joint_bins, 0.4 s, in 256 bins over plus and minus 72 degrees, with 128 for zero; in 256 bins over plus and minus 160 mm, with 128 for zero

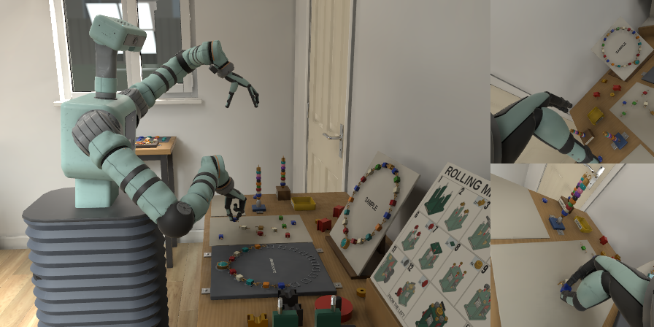R joints 44 34 -52 117 60 -99 79, 417 -40 45, -10 0 -100, 90 42 -9, 1, tips 13 30 103, 14 51 105, 6 37 54. L joints 119 70 -78 116 118 -100 105, 458 134 391, 0 0 -100, -100 0 0, 81, tips 13 10 103, 18 -89 104, 3 -90 105. Torso joints 268. Base. Camera 352 -1386 567, 7 97 -24, 100 -8 -1

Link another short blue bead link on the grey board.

138 147 138 87 196 151 7 0 128 127 129 128 129 128 128 129 127 128 128 128 128 128 128 128 255 128 128 128 128 128 128 128 128 128 128 128 128 128
